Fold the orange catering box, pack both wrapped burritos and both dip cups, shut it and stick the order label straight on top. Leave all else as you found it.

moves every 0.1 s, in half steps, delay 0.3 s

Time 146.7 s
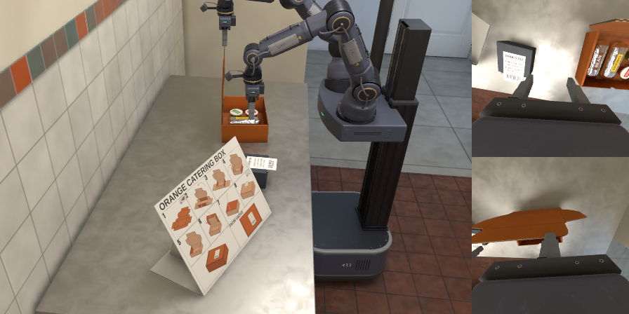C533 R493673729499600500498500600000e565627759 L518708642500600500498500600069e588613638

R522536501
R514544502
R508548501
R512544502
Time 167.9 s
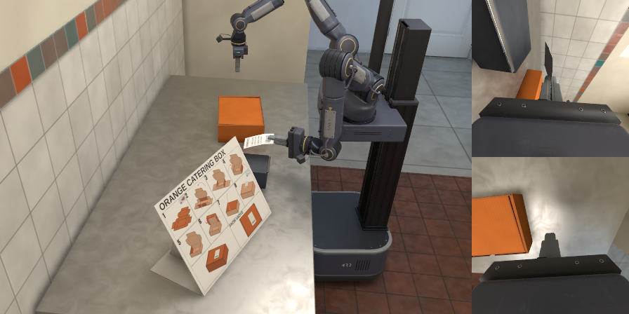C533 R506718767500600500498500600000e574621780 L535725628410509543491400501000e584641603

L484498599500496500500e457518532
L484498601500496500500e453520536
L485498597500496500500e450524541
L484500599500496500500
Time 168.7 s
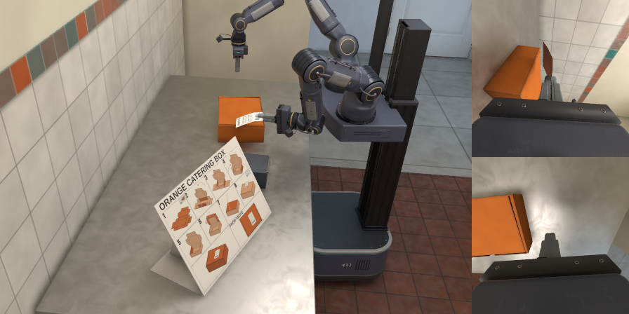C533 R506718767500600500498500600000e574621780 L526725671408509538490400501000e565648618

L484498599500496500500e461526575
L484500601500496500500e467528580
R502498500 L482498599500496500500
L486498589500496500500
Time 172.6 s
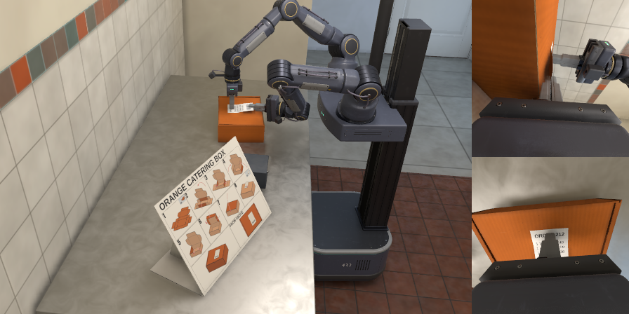C533 R500739713500600500498500600000e557639748 L519737714406510532490401500000e545672654

hold
L504504501
L502500500
L510496497
L523494493
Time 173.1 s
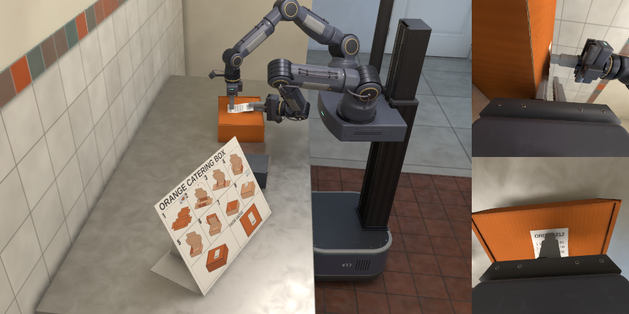C533 R500739713500600500498500600000e557639748 L519736714406509532490400500010e545672654

L534494489
L532492488
R502498500 L522480473501500496500
R502484500 L506460442500500488500
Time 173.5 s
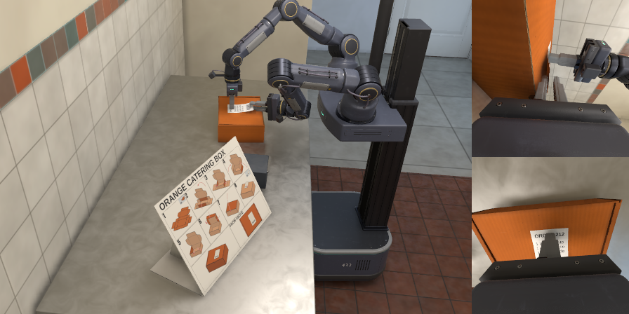C533 R500739713500600500498500600000e557639748 L521735713406510532489401500012e545671653

R516478500 L495446417500500482500
R540484500 L497444409500500482500
R544502502 L499450405500500484500
R526520504 L498456399500500486500e604386418
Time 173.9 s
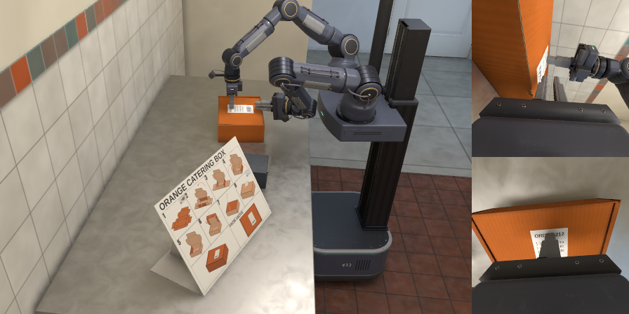C533 R500738713500600500498500600000e557639748 L525731706406514532485401500012e547665647

R506524501 L498462397500500488500
L498466399500500488500
R502498500 L498466397500500488500
R502484502 L500468397499500490500
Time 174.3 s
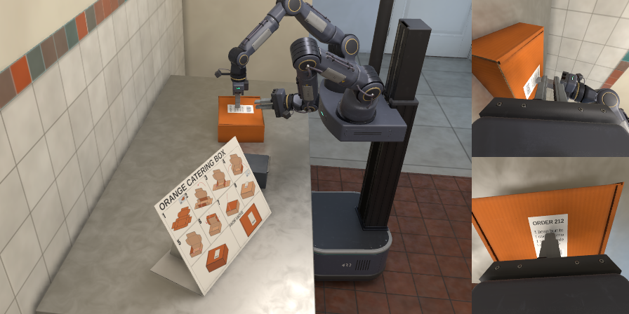C533 R507739713500600500498500600000e560634749 L525720685409525533473404500012e565639626

R514478502 L500466399501500490500
R538484501 L500466397501500490500
R544502502 L503474420499500492500
R524520503 L503488464
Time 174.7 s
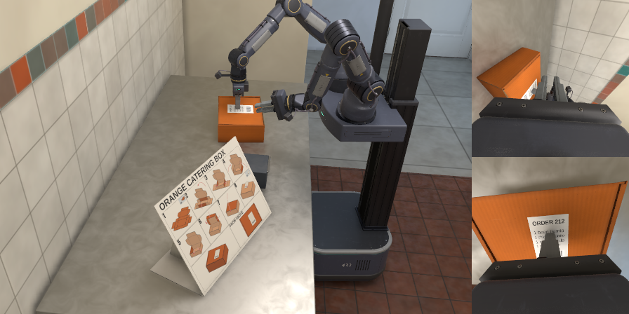C533 R506739713500600500498500600000e560634749 L524713663411533533465406500012e592622616

R506524503
L499498504500500500500
R502498502
R502484502
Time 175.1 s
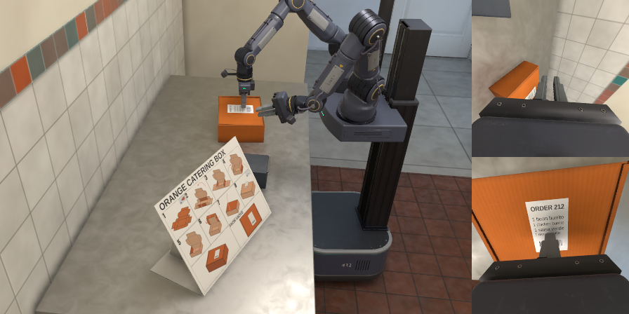C533 R513739713500600500498500600000e562631749 L524708646413538533460409499012e607615617

R514476502
R538484501
R544504502
R524520501
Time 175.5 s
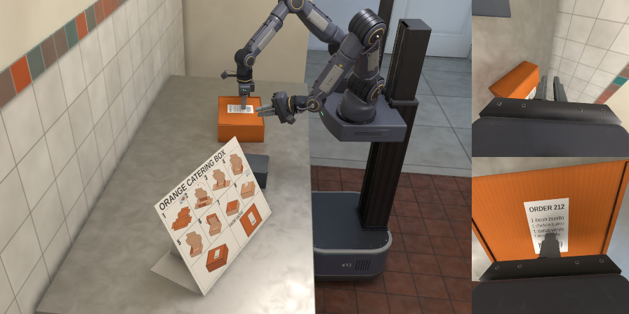C533 R513739713500600500498500600000e562631749 L524708646414538533459409499012e607615617

R506524503
R502514502
hold
hold
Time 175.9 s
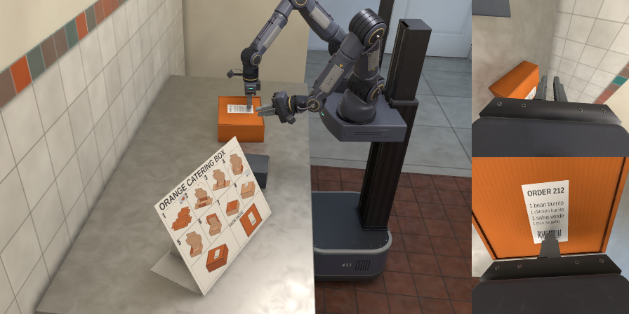C533 R519739713500600500498500600000e565628749 L524708646413538533459409499012e607615617

hold
hold
L501498504
hold
L501498504
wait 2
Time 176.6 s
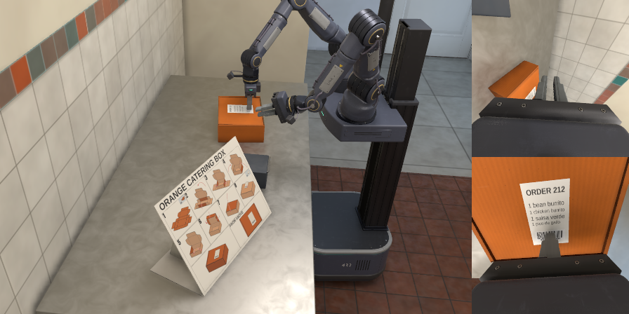C533 R519740713500600500498500600000e565628749 L524708646413538533459409499012e607615617

R502460502500500500540 L502498502500500500540
R501416506500500500540 L502498502500500500540
R502400527500500500540 L504498503500500500540
R507412551500500500540 L504498501500500500540
R507438578500500500540 L502498502500500500540
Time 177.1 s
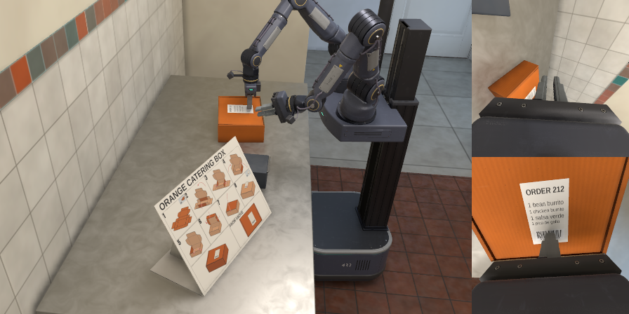C533 R519737713500600500498500600000e566627750 L524708647414538533459409499012e607615617

R507460596500500498540 L502498502498500500540
R508470604500500498534 L502498502498500500532
R510472604
R510472604
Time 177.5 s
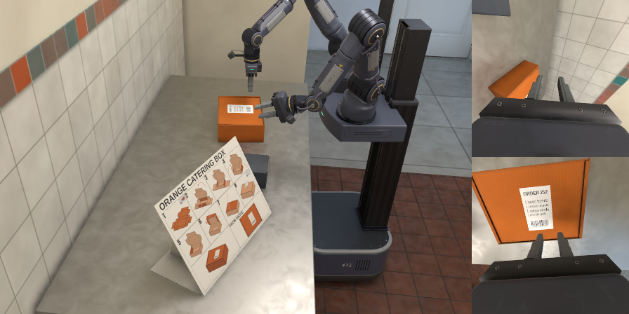C533 R520719723500600500498500600036e575617760 L524708647414538533459409499037e607615617

R508472606
R508474602
R508474606
R509472606
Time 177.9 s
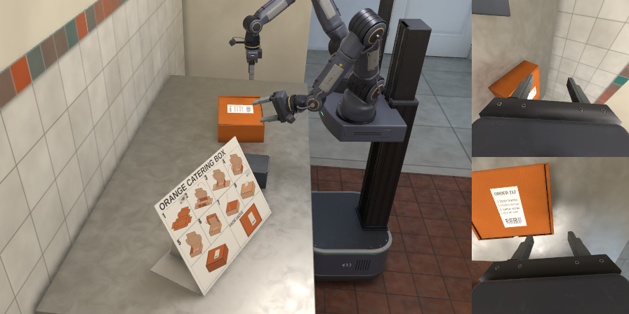C533 R521712746500600500498500600070e583613773 L524708647414539533459409500069e607615617

R509474598
R506484559
R503494521
hold
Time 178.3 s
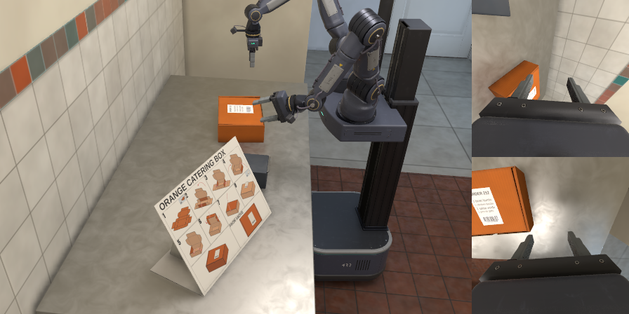C533 R523707768500600499498501600070e590611783 L524708647414539533459409500069e607615617

hold
hold
hold
L502500500
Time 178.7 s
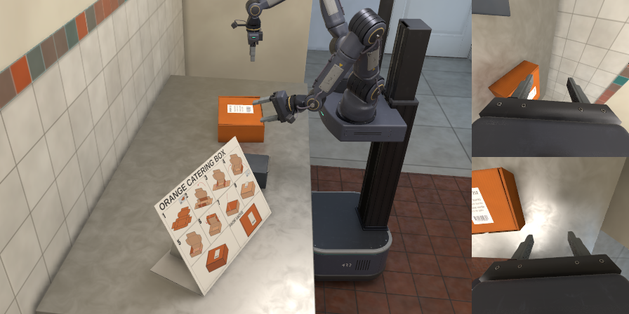C533 R523705776500600500498500600070e593610785 L524708647414539532459409500069e607615617

hold
hold
hold
hold
hold
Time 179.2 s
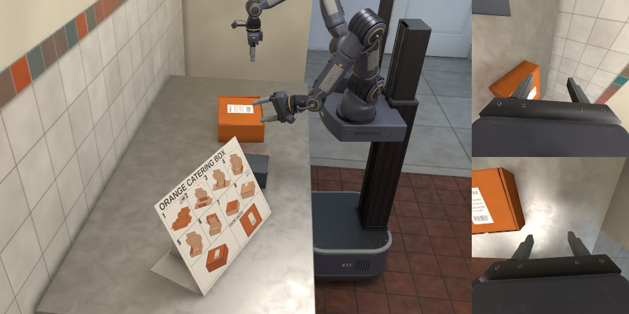C533 R523705776500600500498500600070e593610785 L524708647414539532459409500069e607615617

hold
hold
hold
hold
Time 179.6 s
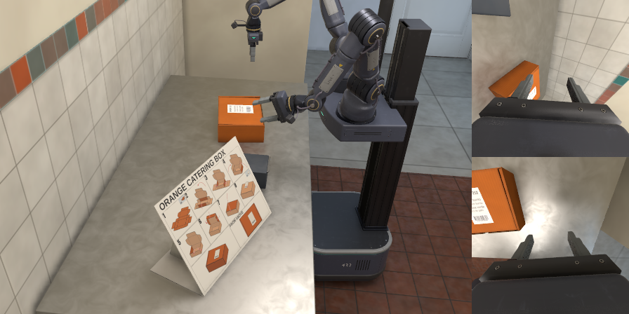C533 R523705776500600500498500600070e592610785 L524708647414539532459409500069e607615617

hold
hold
hold
hold
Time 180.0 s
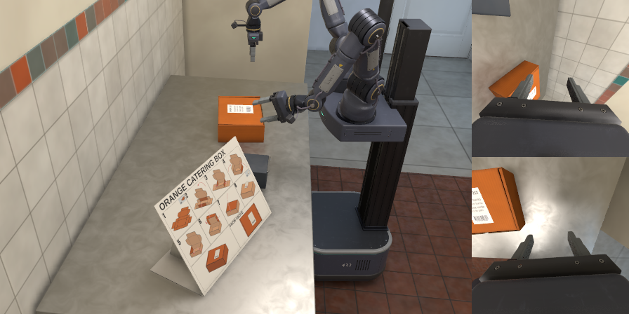C533 R523705776500600500498500600070e592610785 L524708647414539532459409500069e607615617

done
